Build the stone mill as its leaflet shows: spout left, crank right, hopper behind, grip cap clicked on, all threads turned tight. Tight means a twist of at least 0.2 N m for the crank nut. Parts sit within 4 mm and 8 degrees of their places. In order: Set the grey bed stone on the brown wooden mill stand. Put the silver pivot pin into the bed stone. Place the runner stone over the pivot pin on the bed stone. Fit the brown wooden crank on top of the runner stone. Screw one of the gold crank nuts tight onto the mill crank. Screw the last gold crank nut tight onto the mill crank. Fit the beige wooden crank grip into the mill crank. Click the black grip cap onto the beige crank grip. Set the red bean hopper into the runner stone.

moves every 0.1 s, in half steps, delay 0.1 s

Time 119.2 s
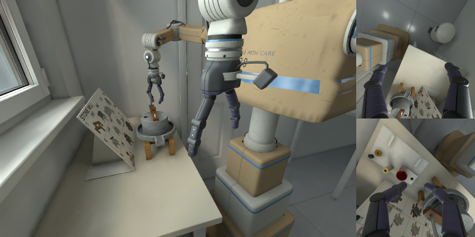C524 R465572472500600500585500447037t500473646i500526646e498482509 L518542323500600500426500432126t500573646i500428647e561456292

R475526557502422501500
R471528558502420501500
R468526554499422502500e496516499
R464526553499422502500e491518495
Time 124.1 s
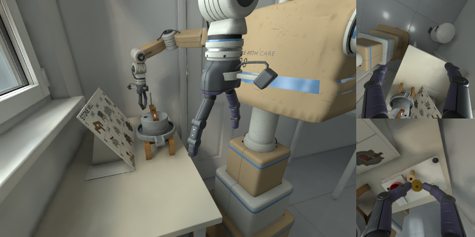C524 R442585488499600500511500599020t500485646i500521646e490492501 L518542322500600500426500432126t500573646i500428647e561456292

R512448390501450498500
R517450387499448497500
R522452391499450497500
R531450390500448500500
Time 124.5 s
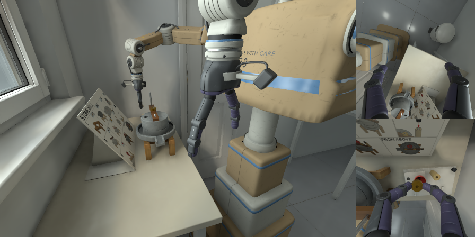C524 R444575464499600500474500597020t500485646i500521646e486486494 L518542322500600500426500432126t500573646i500428647e561456292

R538450394500450500500e483462447
R545450397499450497500e487452442
R552452402499450497500e489456441
R558452404500450500500e493460442
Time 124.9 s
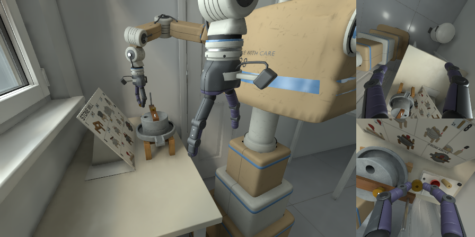C524 R452565442499600500440499580020t500485646i500521646e483478483 L518542322500600500426500432126t500573646i500428647e561456292

R563454408500450500500e498454435
R567458407501450498500e501454432
R566466409499450497500e500466428
R556486420499458497500
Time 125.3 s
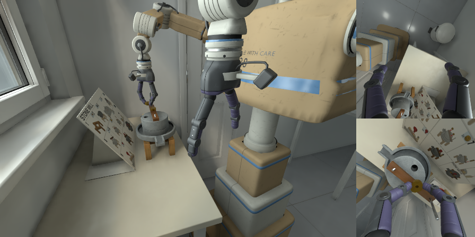C524 R466556419499600501412499548020t500485646i500521646e482466467 L518542322500600500426500432126t500573646i500428647e561455292

R545506440501468498500
R528520463498480499500
R511524487
R504516499
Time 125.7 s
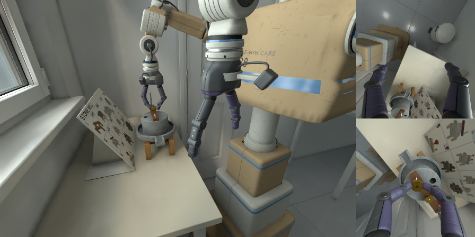C524 R472559411499600500406499533020t500485646i500521646e481467459 L518542322500600500426500432126t500573646i500428647e561456292

R502504501500500500500
hold
hold
hold
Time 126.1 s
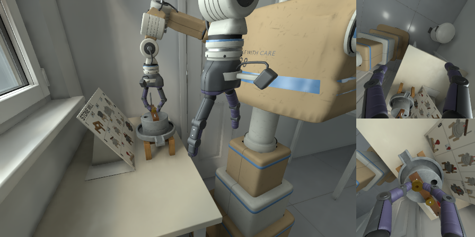C524 R472560411499600500406499533020t500485646i500521646e481468459 L518542322500600500426500432126t500573646i500428647e561455292

hold
R504498501
R503498503
hold
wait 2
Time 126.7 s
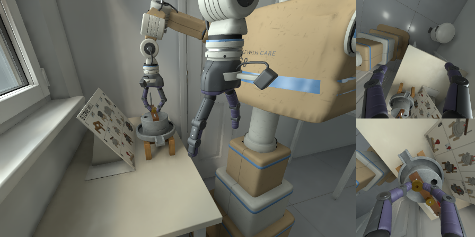C524 R472560411499600500406499533020t500485646i500521646e481468459 L518542322500600500426500432126t500573646i500428647e561455292

R503504499501500498500
R504512499
R504516499501500498500
R502514501
R502508501
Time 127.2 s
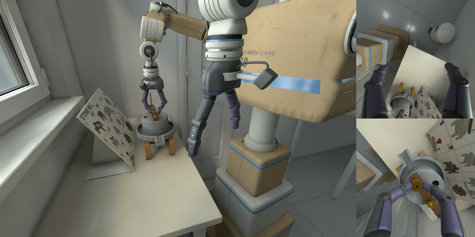C524 R473563411501600501406501533020t500485646i500521646e481470459 L518542322500600500426500432126t500573646i500428647e561455292

hold
hold
hold
hold
R502502501
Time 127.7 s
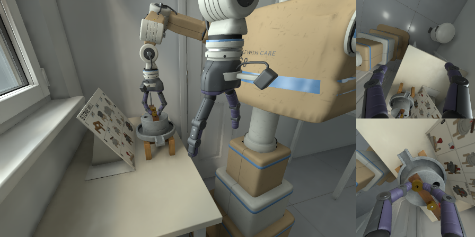C524 R472564411501600501406501533020t500484646i500521646e480471458 L518542322500600500426500432126t500573646i500428647e561455292

R502506501
hold
R502500501t500510496i500486496
hold
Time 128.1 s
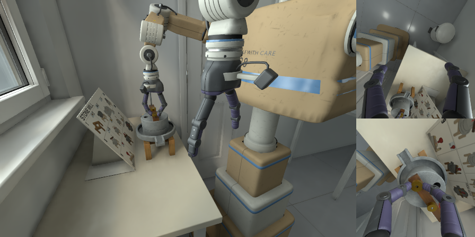C524 R472565411501600501406501533020t500484646i500521646e480471458 L518542322500600500426500432126t500573646i500428647e561455292

hold
Rt500513494i500482494
R502498501500504500500t500522489i500470486
R502498501500526500500t500528484i500461479
R503498499500552500500
R501498498500580500500i500461479
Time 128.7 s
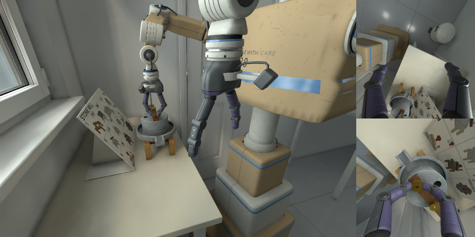C524 R472565411501600501411501545018t500485645i500520646e480472458 L518542322500600500426500432126t500573646i500428647e561456292

R500498500497602501500
R500498500497612501500
R500498500500614500500e497512501
R500498500500614500500e501498496
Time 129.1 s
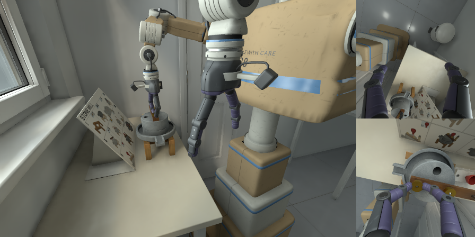C524 R472566410501600499476501597018t500486645i500520646e479475460 L518542322500600500426500432126t500573646i500428647e561456292

R500498500500614500500e501494496
R501498503500614500500
R501498503499614502500e500498500
R501498503499616502500
